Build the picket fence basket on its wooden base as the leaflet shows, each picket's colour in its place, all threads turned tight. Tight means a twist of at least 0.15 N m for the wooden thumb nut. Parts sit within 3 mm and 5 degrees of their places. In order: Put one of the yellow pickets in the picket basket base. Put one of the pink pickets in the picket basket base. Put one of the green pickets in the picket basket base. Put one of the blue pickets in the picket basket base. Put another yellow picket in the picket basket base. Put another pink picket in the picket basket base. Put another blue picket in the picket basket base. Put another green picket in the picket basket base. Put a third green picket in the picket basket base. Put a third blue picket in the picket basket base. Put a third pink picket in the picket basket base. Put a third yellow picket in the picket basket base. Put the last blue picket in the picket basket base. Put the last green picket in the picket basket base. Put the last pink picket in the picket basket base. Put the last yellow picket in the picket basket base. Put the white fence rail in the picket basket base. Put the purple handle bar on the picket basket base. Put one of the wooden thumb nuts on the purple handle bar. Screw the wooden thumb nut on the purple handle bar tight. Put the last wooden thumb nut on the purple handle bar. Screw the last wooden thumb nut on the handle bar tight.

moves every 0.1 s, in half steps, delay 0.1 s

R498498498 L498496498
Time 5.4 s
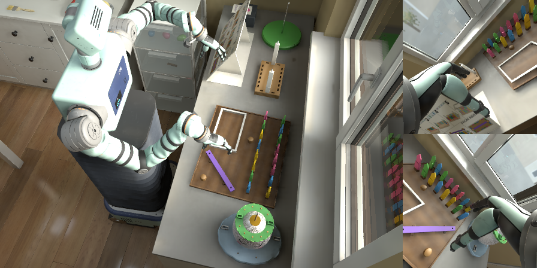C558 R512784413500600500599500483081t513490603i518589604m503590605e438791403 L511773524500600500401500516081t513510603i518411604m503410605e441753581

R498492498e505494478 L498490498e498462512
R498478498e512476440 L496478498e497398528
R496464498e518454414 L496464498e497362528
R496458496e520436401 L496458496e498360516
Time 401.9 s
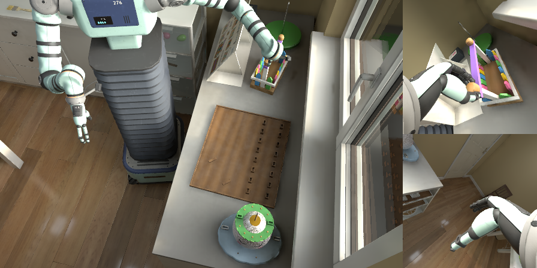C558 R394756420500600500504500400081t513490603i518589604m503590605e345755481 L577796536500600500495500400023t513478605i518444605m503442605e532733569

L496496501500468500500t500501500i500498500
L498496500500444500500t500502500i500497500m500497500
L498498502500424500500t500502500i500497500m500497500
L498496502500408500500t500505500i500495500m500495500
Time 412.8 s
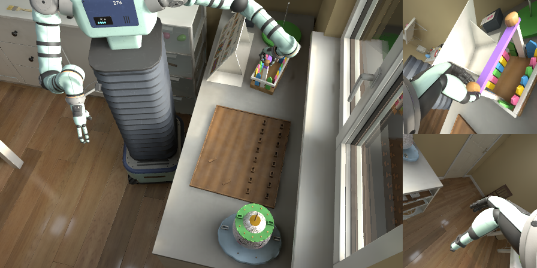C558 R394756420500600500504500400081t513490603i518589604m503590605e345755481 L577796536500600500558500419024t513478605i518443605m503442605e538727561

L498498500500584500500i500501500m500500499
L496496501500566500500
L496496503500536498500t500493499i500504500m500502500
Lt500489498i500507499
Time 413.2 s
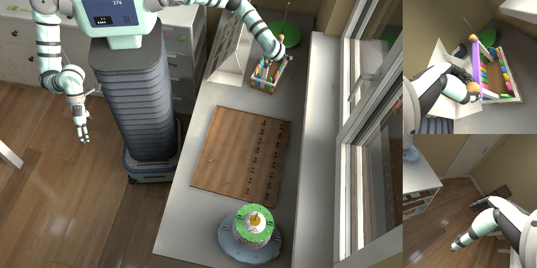C558 R394756420500600500504500400081t513490603i518589604m503590605e345755481 L577796536500600500498500400025t513479604i518442605m503442605e533732568

L498498502500500500500i500506498
Lt499492498i499504499
Lt499495499i499502500m500501500
L496498503498496500500t500498500i500501500
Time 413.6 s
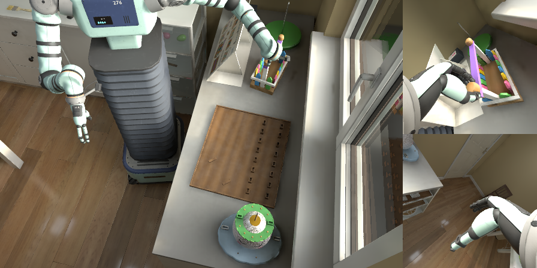C558 R394756420500600500504500400081t513490603i518589604m503590605e345755481 L577796536500600500493500400023t513478605i518444605m503442605e532732569

L496498503498488500500t500501500i501500500m500499500
L496498503500468500500t500501500i500499500
L498498502500444500500t500501500i500498500m500497500
L498496500500422500500t500502500i500497500m500497500e525484464
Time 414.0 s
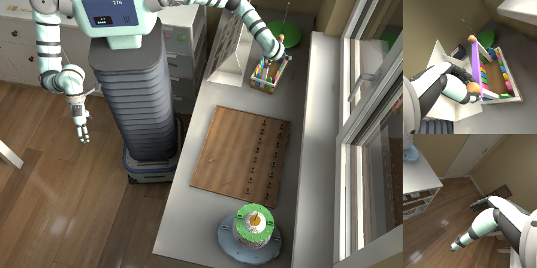C558 R394756420500600500504500400081t513490603i518589604m503590605e345755481 L577796536500600500505500400026t513481605i519443606m503442605e534731568

L498496500500408500500t501505500i500493500m500495500
L498496502500402500500m500497500
L498496502500402500500t500503500i499497500
L496496503500402500500
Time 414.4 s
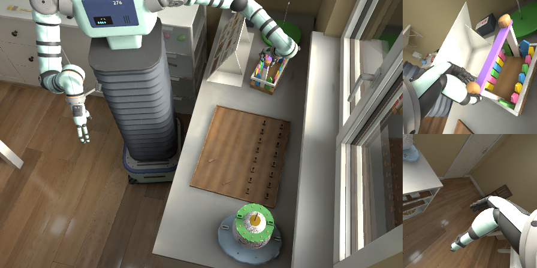C558 R394756420500600500504500400081t513490603i518589604m503590605e345755481 L577796537500600500566500425035t513485605i518437606m503437605e539727561

L496494503500402500500
L496494503500404500500
L496496501500404498500t500499500
L496498501500402498500
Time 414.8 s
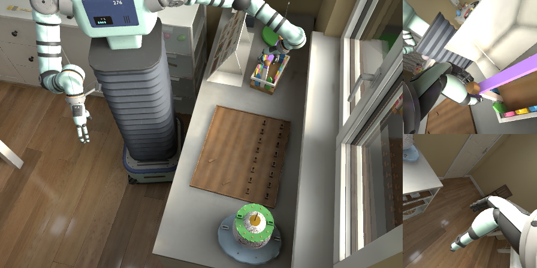C558 R394756420500600500504500400081t513490603i518589604m503590605e345755481 L577796537500600500600500492037t513486605i517436606m503437605e540724560

L496498503498402500500
L496498503498404500500
L495498503500404498500
L494496501500402498500
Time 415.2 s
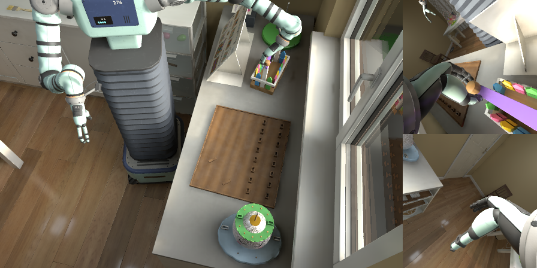C558 R394756420500600500504500400081t513490603i518589604m503590605e345755481 L577796537499600501578500563036t513485605i517436606m503437605e535724572

L496496501498402498500
L496498501498404498500
L496498501500406498500
L496496499500416498500e450496547
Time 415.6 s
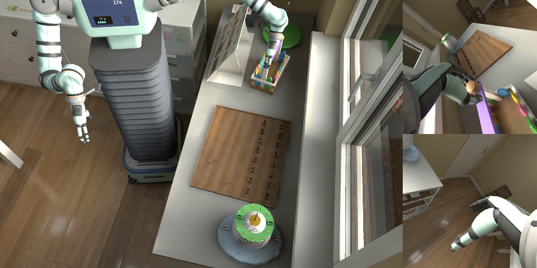C558 R393756421500600500504500400081t513490603i518589604m503590605e345755481 L576796537499600501522499598036t513485605i517436606m503437605e523723588

L495496497497434496500e455512531
L497496496497464496500
L498496498
hold
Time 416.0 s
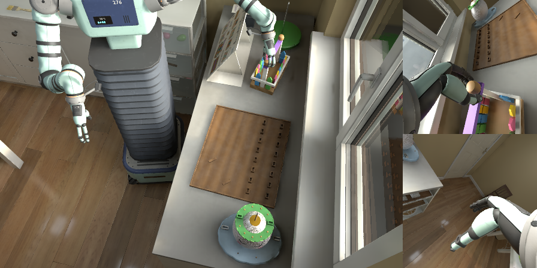C558 R393756421500600500504500400081t513490603i518589604m503590605e345755481 L576796537499600500464500593036t513485605i517437606m503437605e515723596

hold
Lt500496500i500504500m500503500
L498496498502504500500t500494500i500506500m500505500
hold
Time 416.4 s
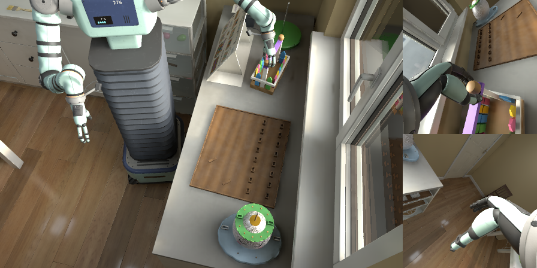C558 R394756420500600500504500400081t513490603i518589604m503590605e345755481 L576796537500600500464500593034t513484605i517437606m503437605e515723596

L498498500500504500500t500497499i500503499m500501500
L498498500500506500500t500494498i500505498m500501499
L498496500500506500500i500505499
L498496500500508500500
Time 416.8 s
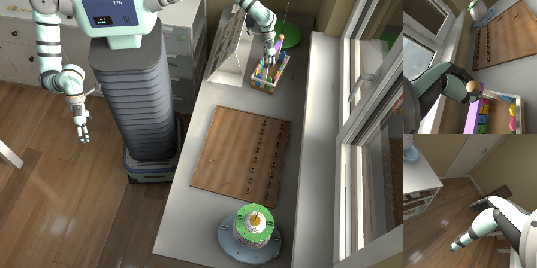C558 R394756420500600500504500400081t513490603i518589604m503590605e345755481 L576796537500600500467500594026t513479605i518441605m503441605e515723595

L498496500500512498500
L498496500500532498500i500505499
L498496500500556500500t500497500i500504499
L498498500500578502500i500505499
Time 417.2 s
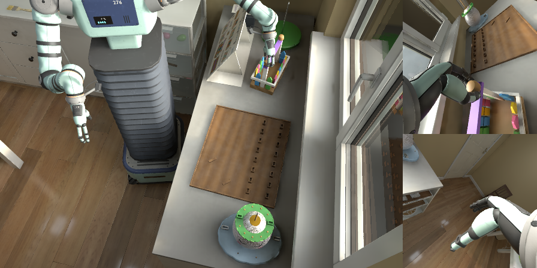C558 R393756420500600500504500400081t513490603i518589604m503590605e345755481 L576796537500600500481500598024t513478604i518441606m503441604e516725594

L498498500500590500500t500496499
L498496500502596500500t500494499i500507499m501502500
L498496500502596500500t500493499
L498496500502596500500t501492498i500507498
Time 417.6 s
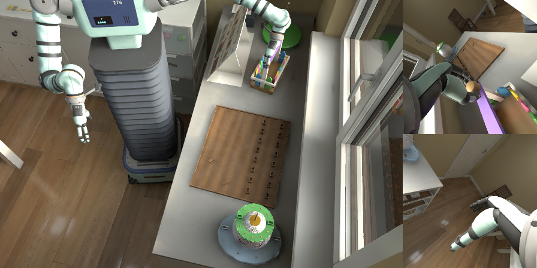C558 R394756420500600500504500400081t513490603i518589604m503590605e345755481 L576796537500600499546500589024t513478604i518441605m503441604e527727582

L498496500502596500500t501491498i499508498
L498496502502598500500i499507498m500502499
L498496502504596499500
L498496502504596499500
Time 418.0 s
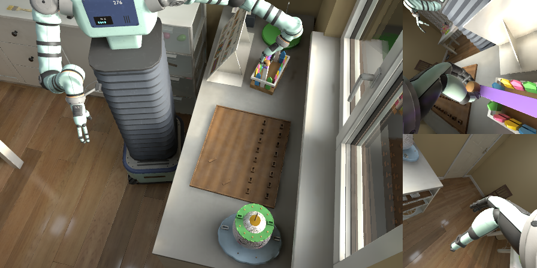C558 R394756420500600500504500400081t513490603i518589604m503590605e345755481 L576796537500600498594500534024t513478604i517442605m504442605e537727567

L498496502502596500500
L498496500502596500500
L498496500502596500500
L498496502502596500500
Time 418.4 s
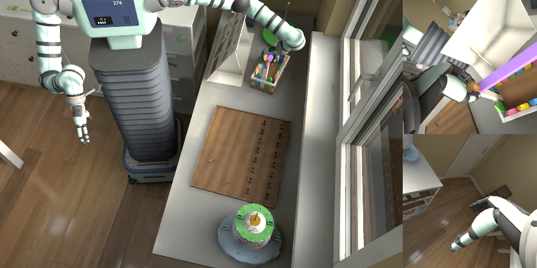C558 R394756420500600500504500400081t513490603i518589604m503590605e345755481 L577796537500600499592500461024t513478604i517442605m504442604e539727559

L498498502500594500500e493502516
L498498500500594500500
L496496501500594498500
L496496501500582500500t501489498i500506499m500503500
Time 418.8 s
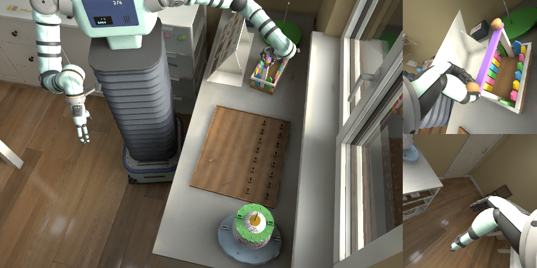C558 R394756420500600500504500400081t513490603i518589604m503590605e345755481 L577796536500600500541500409023t514478604i517443605m504442604e538728563

L496498501500564500500
L496498503500536500500
Lt499492498i500505499
L498498502t499494498i500503499m500501499
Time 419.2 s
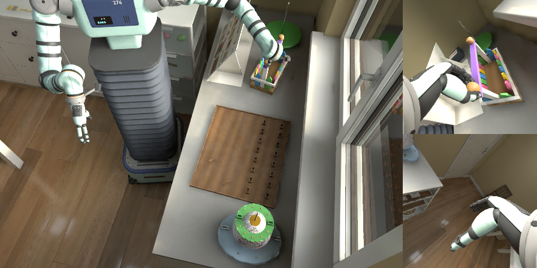C558 R393756420500600500504500400081t513490603i518589604m503590605e345755481 L577796536500600501493501400023t515478605i517443605m503442605e533732569

L498498502498498498500t498496499i500502500
Lt498497499i500501500m499500500
Lt499495499i500502500m500501500
Lt499495499
